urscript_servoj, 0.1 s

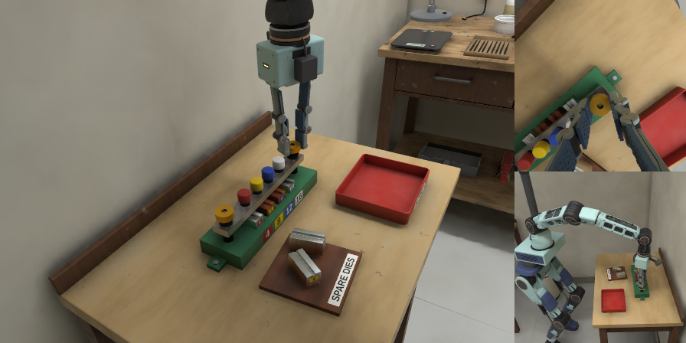R joints 22 61 33 57 -31 69 -166, 679 -78 98, 0 0 -100, -11 -99 0, 27. Torso joints 353. Base. Camera 200 350 465, 67 -48 -56, -62 -78 -7
servoj([0.3794, 1.0692, 0.5750, 0.9986, -0.5389, 1.2045, -2.9029])
rq_move(205)
set_torso([0.353])
set_base([0.000, 0.000, 0.0000])

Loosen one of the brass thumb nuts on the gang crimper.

servoj([0.3775, 1.0705, 0.5745, 0.9950, -0.5385, 1.2059, -2.9032])
rq_move(181)
